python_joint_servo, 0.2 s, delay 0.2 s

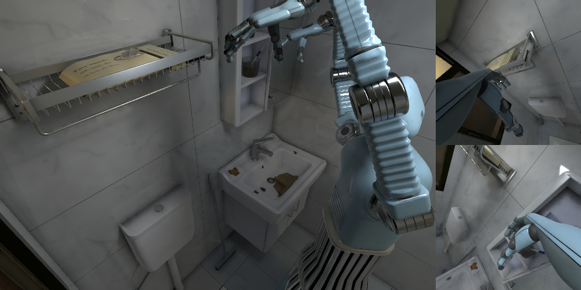R joints 40 110 35 89 99 -115 20, 279 -424 1595, 0 0 -100, 99 -11 0, 69, tips 16 43 128, 25 128 127, 6 128 127, -11 129 122, -27 131 107. L joints 154 26 -79 33 -83 104 -139, 428 -57 1722, 0 0 -100, -100 0 0, 108, tips 16 -23 126, 25 -155 127, 7 -155 127, -11 -156 122, -28 -156 103. Torso joints 572. Camera 434 628 1933, 12 -79 -60, -99 -13 -3
right.servo_j([0.691, 1.913, 0.603, 1.548, 1.735, -2.016, 0.357])
right.gripper.move(0.069)
right.move_thumb(0.016, 0.043, 0.128)
right.move_index(0.025, 0.128, 0.127)
right.move_middle(0.006, 0.128, 0.127)
right.move_ring(-0.011, 0.129, 0.122)
right.move_little(-0.027, 0.131, 0.107)
left.servo_j([2.689, 0.462, -1.379, 0.579, -1.446, 1.813, -2.430])
left.gripper.move(0.108)
left.move_thumb(0.016, -0.023, 0.126)
left.move_index(0.025, -0.155, 0.127)
left.move_middle(0.007, -0.155, 0.127)
left.move_ring(-0.011, -0.156, 0.122)
left.move_little(-0.028, -0.156, 0.103)
torso.move(0.572)

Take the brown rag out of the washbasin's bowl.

right.servo_j([-0.146, 1.874, 1.430, 1.578, 1.694, -2.011, 0.381])
right.gripper.move(0.061)
right.move_thumb(0.016, 0.050, 0.128)
right.move_index(0.025, 0.127, 0.127)
right.move_middle(0.006, 0.127, 0.127)
right.move_ring(-0.011, 0.128, 0.122)
left.servo_j([2.693, 0.451, -1.380, 0.558, -1.447, 1.815, -2.440])
torso.move(0.570)
